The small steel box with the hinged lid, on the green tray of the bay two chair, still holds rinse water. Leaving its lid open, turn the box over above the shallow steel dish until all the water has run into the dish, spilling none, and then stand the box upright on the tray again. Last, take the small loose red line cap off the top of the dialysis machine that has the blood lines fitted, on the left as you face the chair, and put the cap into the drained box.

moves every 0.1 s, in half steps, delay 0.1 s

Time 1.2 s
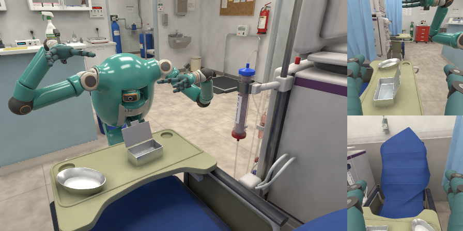C524 R407534450565508425424502435126t500425646i512574647m488574647e328589477 L489576504416507446446504584126t500575645i512426647m488426647e544627586

hold
L498500499
L494502495501502498500
L487506486505504496500e510482489
L478512477509504491500e517468484
L472516472511504488500e520458479
L468522466513504484500e523448474
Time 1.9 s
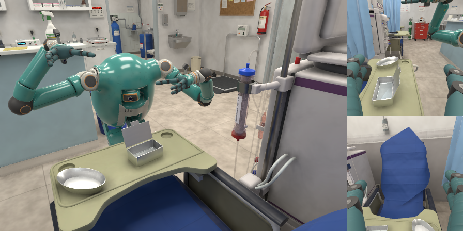C524 R407534450565508424424502435126t500425646i512574647m488574647e328589477 L486578501415513449448503586126t500575645i512426647m488426647e547621582

L470530462516502481500e525438473
L477538461518500478500e526432475
L487542460519498476500e524428476
L499546459517494475500e523424482
L510546463516490474500e520426488
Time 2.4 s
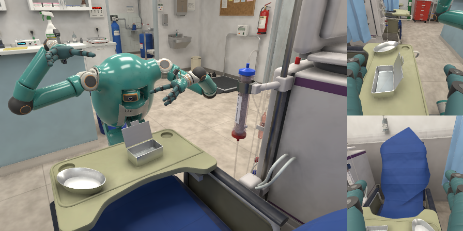C524 R407534450565508424424502435126t500425646i512574647m488574647e328589477 L480588490420537453449499586126t500575645i512426647m488426647e553602575

L524544467515488476500e515432492
L531540471514488478500e513436498
L534534477512488481500e511442501
L534526482508488484500e508454502
L527518487506490489500e505468503
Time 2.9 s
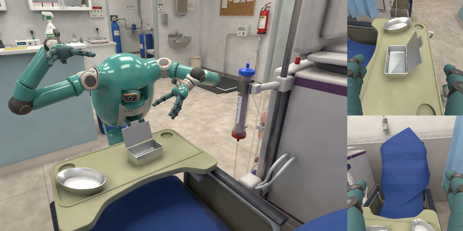C524 R407535450565508424424502435126t500425646i512574647m488574647e328590477 L487599482434558452440499580126t500575645i512426647m488426647e556587575

L518510491504494493500e502482501
L508504497e503490504
hold
hold
hold
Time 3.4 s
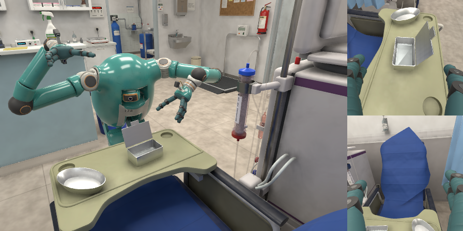C524 R407534450565508424424502435126t500425646i512574647m488574647e328589477 L491602481439562451437500578126t500575645i512426647m488426647e557584575

L496518498t500498500i500502500m500502500
L494538495t500490500i500510500m500510500
L491554491t500491502i500504501m500504501
L489562490t500479505i500516504m500516504
L484572487t500499499i500504499m500504499
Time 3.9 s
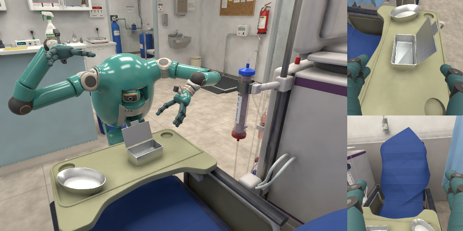C524 R407534450565508424424502435126t500425646i512574647m488574647e328589477 L489610479439562451437500578117t500566647i512432647m488432647e556589574

L481576485i500501499m500501499
L478576482t500506497i500497498m500497498
L475574478t500500499
L470566475t500481503i500515502m500515502
L466556474t500499499i500501499m500501499
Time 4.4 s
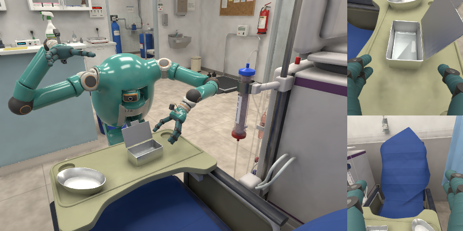C524 R407534450565508424424502435126t500425646i512574647m488574647e328589477 L483630474438561451437500578110t500563646i512437647m488437647e551600569

L466542474t500489501i500507501m500507501
L470528475t500508498i500494498m500494498
L474518480
L481510485
L490504493
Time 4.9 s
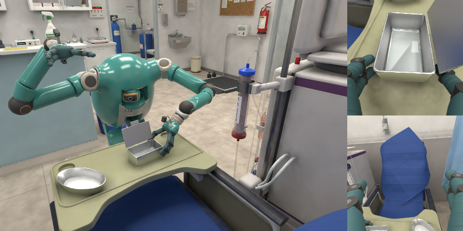C524 R407534450565508424424502435126t500425646i512574647m488574647e328589477 L476639468438561451437500578103t500560646i512440647m488440647e546605563

L496502498501502498500i500499500m500499500
L500500500
L500500500500500500500
Lt500495500i500505500m500505500
Lt500488500i500512500m500512500
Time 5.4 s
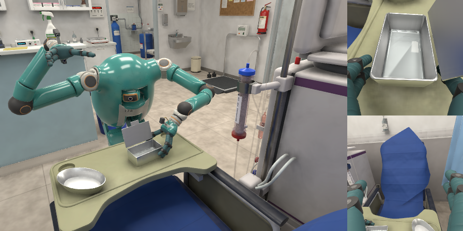C524 R407534450565508424424502435126t500425646i512574647m488574647e328589477 L474639467438562451438500578106t500562646i512439647m488439647e545605561

Li500512500m500512500
Lt500492500i500512500m500512500
Lt500496500i500512500m500512500
Lt500496500i500499500m500499500
Lt500488501i500511500m500511500
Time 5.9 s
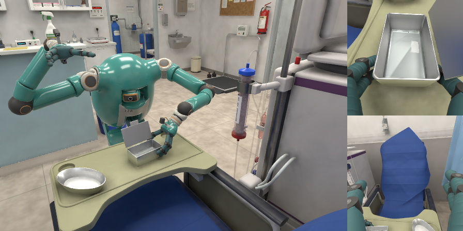C524 R407534450565508425424502435126t500425646i512574647m488574647e328589477 L474639467438562451438500578083t500552646i512452647m488452647e545605561

Lt500468496i500525497m500525497
Lt500454490i500539493m500539493
Lt500455489
Lt500451485i500543490m500543490
hold
